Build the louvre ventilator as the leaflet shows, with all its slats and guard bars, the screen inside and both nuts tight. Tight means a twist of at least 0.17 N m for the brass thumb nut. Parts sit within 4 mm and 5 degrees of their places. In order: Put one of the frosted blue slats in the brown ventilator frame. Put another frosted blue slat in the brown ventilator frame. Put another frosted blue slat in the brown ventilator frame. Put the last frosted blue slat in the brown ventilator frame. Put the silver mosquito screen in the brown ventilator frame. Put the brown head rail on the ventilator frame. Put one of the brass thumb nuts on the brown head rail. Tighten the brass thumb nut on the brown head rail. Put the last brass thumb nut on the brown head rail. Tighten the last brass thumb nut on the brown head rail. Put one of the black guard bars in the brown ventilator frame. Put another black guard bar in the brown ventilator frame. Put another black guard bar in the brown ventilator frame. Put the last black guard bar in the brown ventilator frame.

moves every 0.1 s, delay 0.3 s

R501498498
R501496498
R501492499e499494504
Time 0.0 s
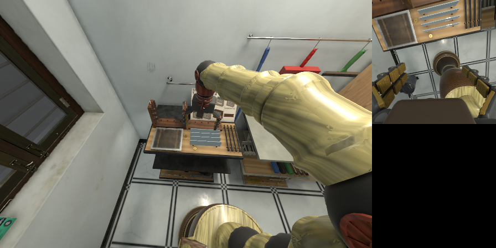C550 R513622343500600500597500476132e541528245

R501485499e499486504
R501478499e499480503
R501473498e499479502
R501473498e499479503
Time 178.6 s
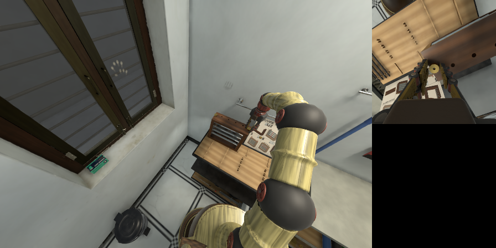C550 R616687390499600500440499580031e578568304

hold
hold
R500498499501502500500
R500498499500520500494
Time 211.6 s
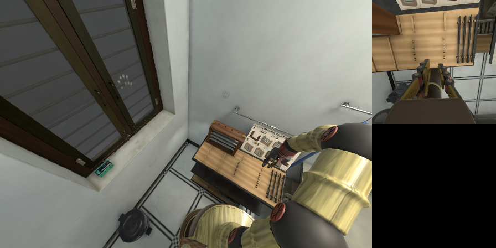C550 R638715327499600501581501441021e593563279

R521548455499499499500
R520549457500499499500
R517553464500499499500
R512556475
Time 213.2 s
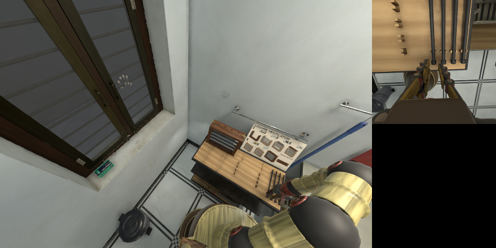C550 R655769291499600501582501443021e624601273

hold
hold
R499509499
R498519500500499499500
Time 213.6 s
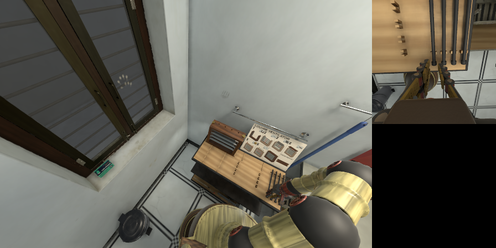C550 R655769291500600501582501443021e624601274

R498516499
R499504500
hold
R498497499500500500500
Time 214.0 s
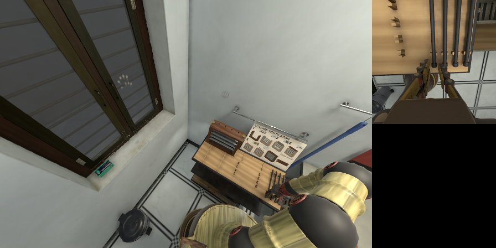C550 R654775292500600500583500444021e625605275

hold
hold
R499499499
R499501499
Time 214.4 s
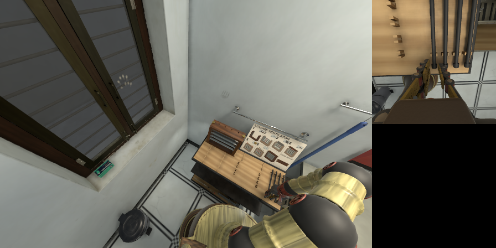C550 R654775292500600500583500444021e625606275

R499502499
R499503499
R499502499
R498503499499500500500
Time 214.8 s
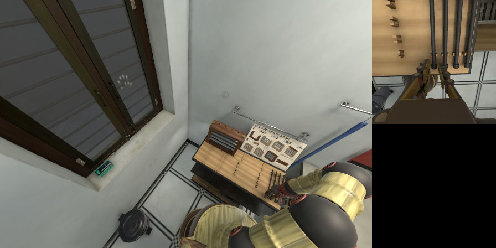C550 R655776291500600500583500444021e625607275

R498503499
hold
hold
hold
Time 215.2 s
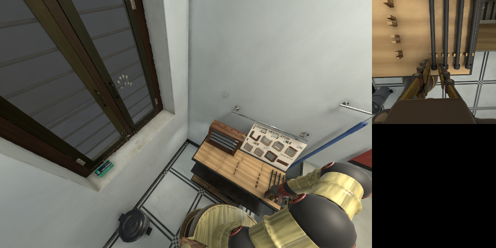C550 R655777292500600500583500444021e626608275

hold
hold
R499499499500501500491
hold
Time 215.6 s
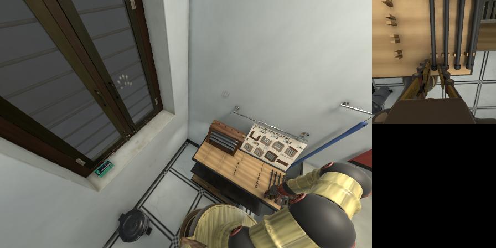C550 R654778291500600499583500444021e626609275

hold
hold
hold
hold
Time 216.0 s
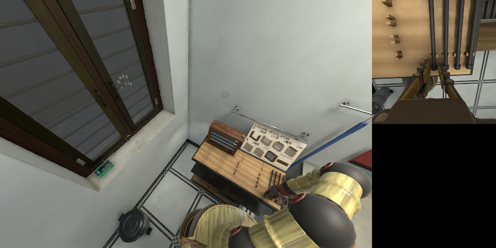C550 R654778291500600499582500443018e626609275

R500490500500500500495
R501475502
R503460505
R505453508
R507450511501500500500
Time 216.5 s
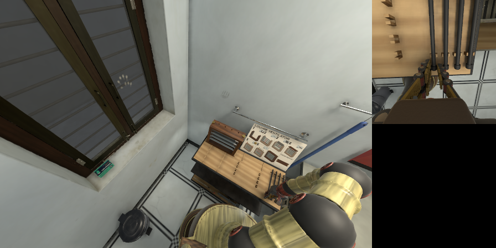C550 R654777291500600499582500443015e626608275

R510451515
R512452518
R514455521501500500500
R516457524501500499500
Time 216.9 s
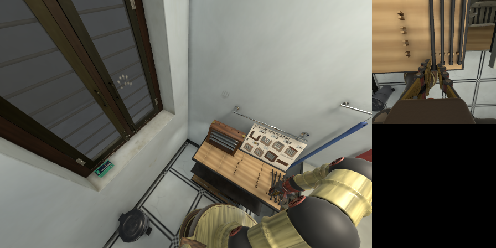C550 R657760295500600500582500443015e621594274

R517459526501500499500
R519461529501500499500
R520464531502500499500
R521466531
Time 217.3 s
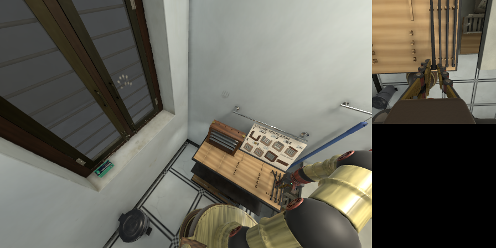C550 R663741303501600501582500443015e616583274

R521465530
R519462529501500499500
R517459525
R510455524501500499490
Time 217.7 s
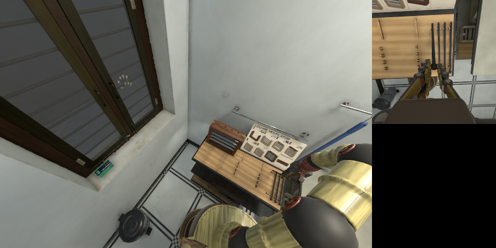C550 R672727316501600502582500443015e613578276

R502452525
R490450528500500500500
R478449531
R469448533
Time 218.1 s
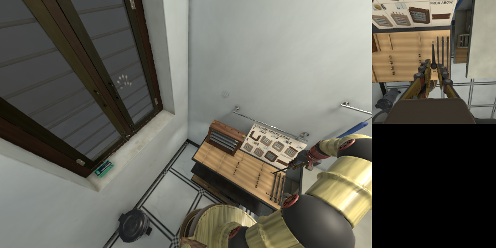C550 R679711327502600503582500443015e611574278

R466447533499500501500
R466446532
R467447532
R467448532500500501500
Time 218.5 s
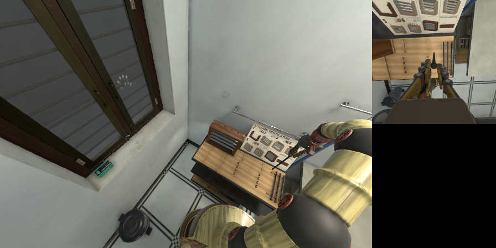C550 R672691340502600503582500443015e602565280

R466449533
R463451535500500501500
R459456537500500501500
R455462538
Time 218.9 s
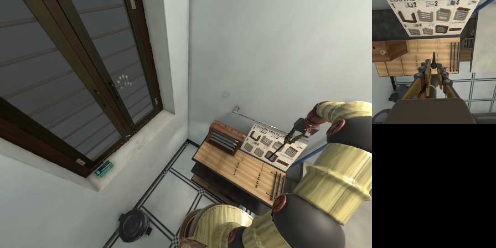C550 R659669354501600501582500443015e592557282

R452468539500500501500
R450476540
R447483541
R445490541
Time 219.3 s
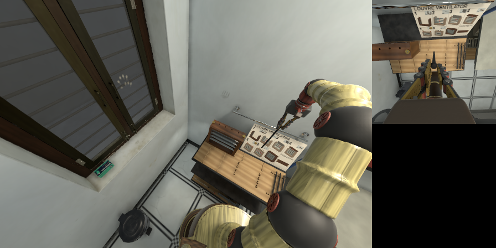C550 R643651370500600500582500443015e584554286

R444494541
R444498540
R444499540
R444498540
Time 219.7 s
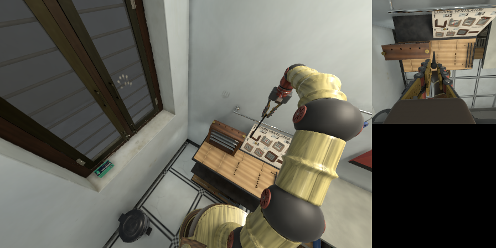C550 R622643387500600500582500443015e576555294

R445499539
R449499537
R455499532
R466498523
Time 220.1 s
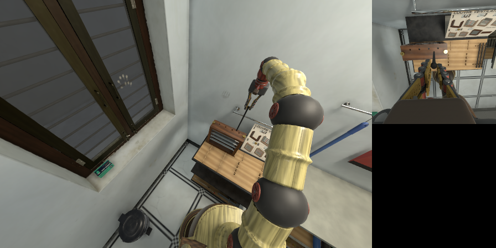C550 R599643405500600500582500443015e568561304

R481498512
R493497504
R498497500
hold
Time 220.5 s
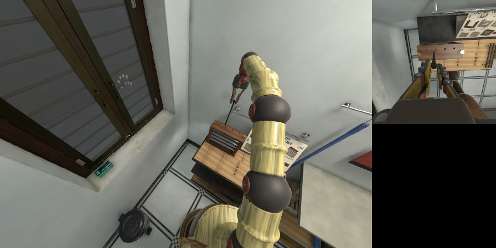C551 R580644419500600499582500443015e561570314

hold
hold
hold
hold
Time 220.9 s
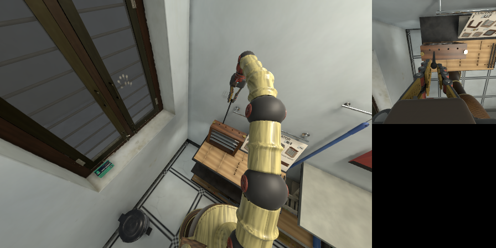C551 R577643421500600500582501443015e560571316

R502497496
R502497495
R502497495
hold
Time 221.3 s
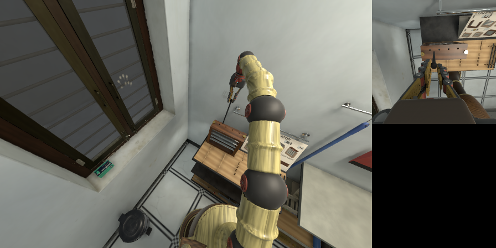C551 R577644421500600500582500443015e560571316

hold
hold
R494503501502500499500
R488507504503500499500
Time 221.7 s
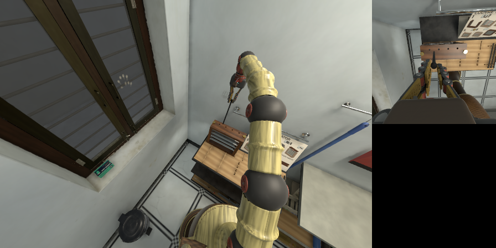C551 R578643421500600500582501443015e560571315

R485508504503500499500
R489505503503499499500
R494503501
R498501499
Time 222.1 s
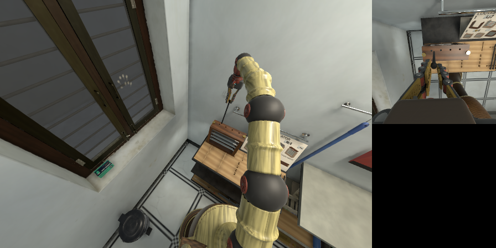C551 R574646422501600503582501443015e558570315

hold
R501498498
hold
hold
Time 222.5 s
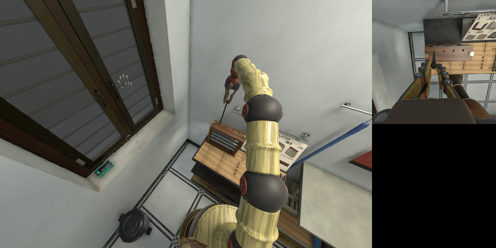C551 R572648424501600505583501444015e557570315

hold
hold
R501499498
R502501498500501499500
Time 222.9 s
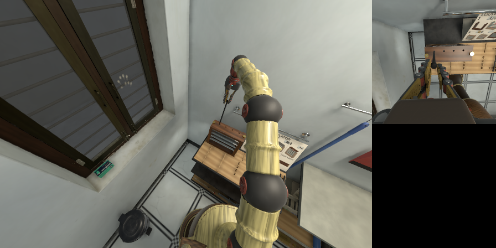C551 R571648424501600505583501444015e556570315

R502503497
R501503497
R501503498
R501502498
R501503498
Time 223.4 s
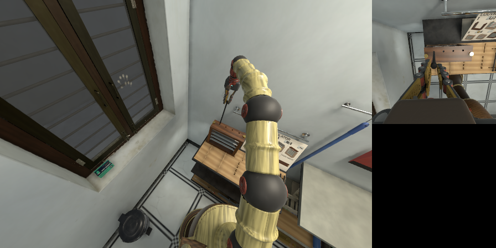C551 R571649424502600504582500443015e556570315

R501503498501500500500
R501502498
R501500497
hold
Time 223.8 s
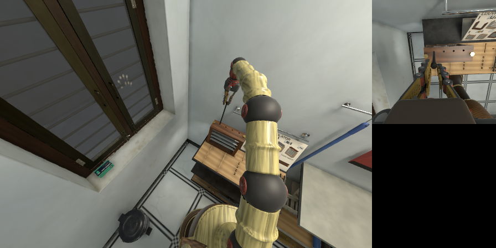C551 R571651424502600504582500443015e556571315

hold
hold
R501509498
R501521498
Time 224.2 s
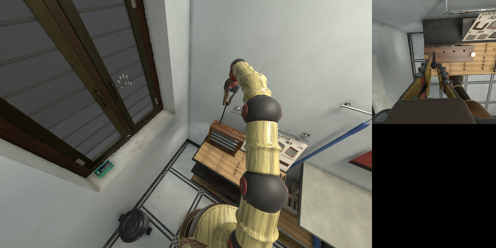C551 R571653423502600505582501443015e556570315

R501533498500499500500
R501535499
R501538498
R500539497
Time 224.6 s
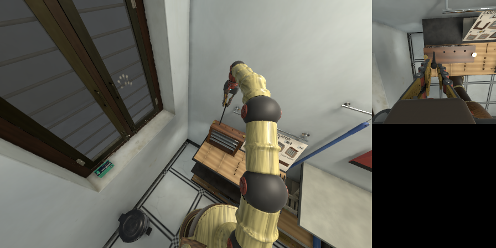C550 R571657424502600505582501443015e556572316

R500537497
R500535498
R501525498
R501515498
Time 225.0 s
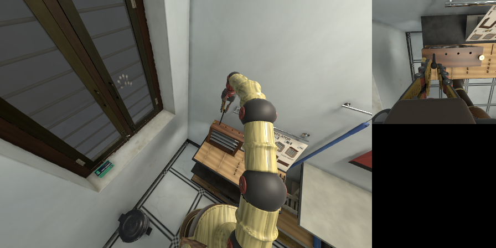C551 R571674423502600505583501444015e557576318

R501505498
R501501498
R501499498
hold
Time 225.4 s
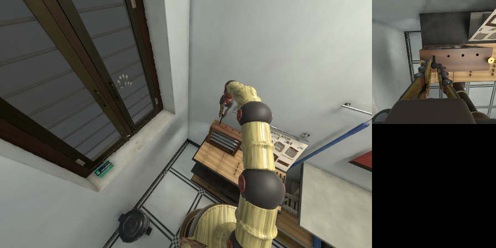C551 R571686423503600505583501444015e557581320

hold
hold
hold
R501507497500500501500
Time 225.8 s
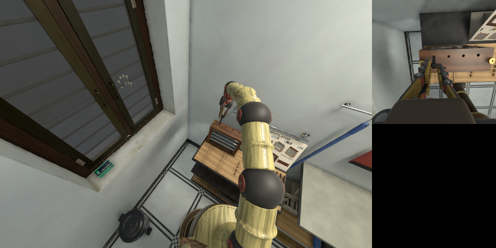C551 R571687424503600505583501444015e557581321

R501517497
R501524497
R500522498
R500522498
R500522498
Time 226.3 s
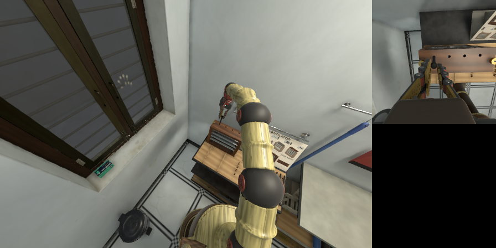C551 R571691423502600505583501444015e557583322

R501519498500500500500
R501516497
R501509498
R501503498
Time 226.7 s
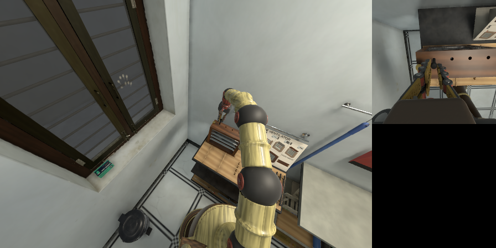C551 R571701423502600505583501444015e558588324

hold
hold
hold
hold
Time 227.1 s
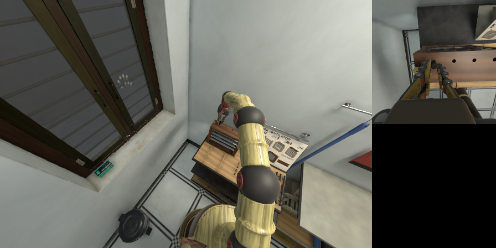C551 R571707423502600504583501444015e558591325

R500499498
R500500499
R500501499
R501501498
R501502498
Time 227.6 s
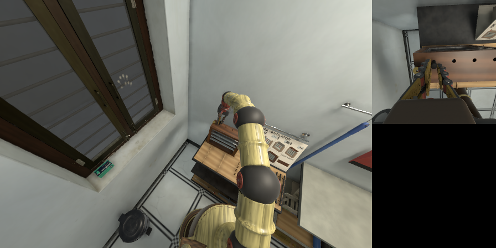C551 R571707423502600504583501444015e558591325

R501502498
R501503498
R501502498
R501502498
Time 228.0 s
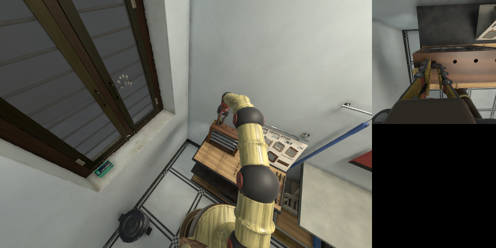C551 R571709423502600504583501444015e558592326

R501502499
R501503498
R501502498501500500500
R500500498
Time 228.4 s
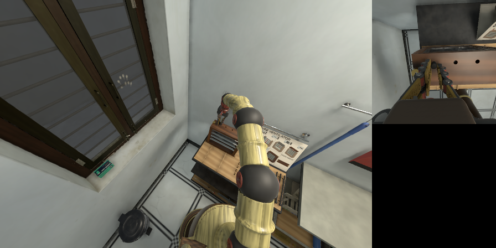C551 R571711423502600504583501444015e558593326

hold
hold
hold
hold
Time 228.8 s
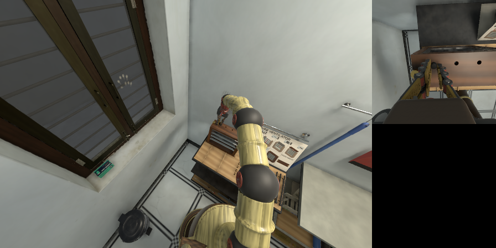C551 R571713423502600505583501444015e558594326

R501498498500500500514
R501498498500500500511
hold
hold
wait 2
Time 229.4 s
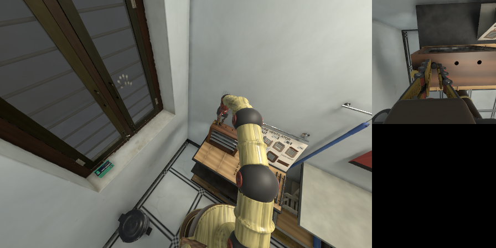C551 R571713423502600505583501444016e558594326

R501496498
R501483498
R504468495
R515462480
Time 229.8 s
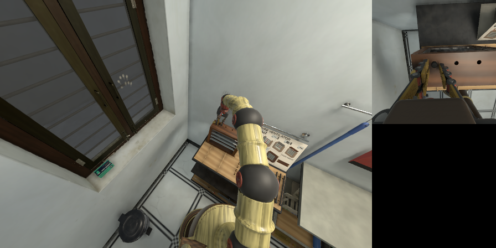C551 R571712423502600505583501444026e558594326

R528469462
R539483450
R544496445
R545504444
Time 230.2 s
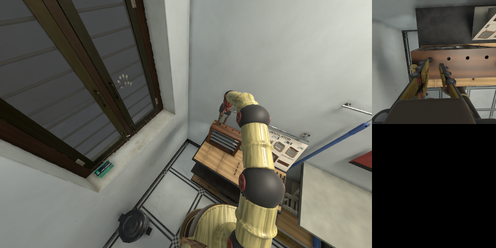C551 R575701418502600505583501444026e559586321

R544505445
R543504445
R543504443499500500500
R544503443
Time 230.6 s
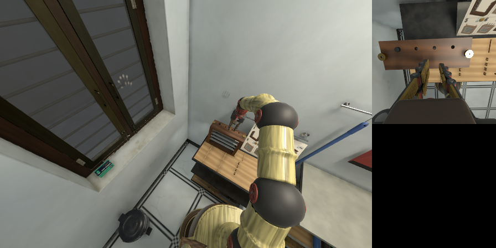C550 R592700397502600506583502444026e566572310

R544504443
R543506443
R541510443499500500495
R539516444
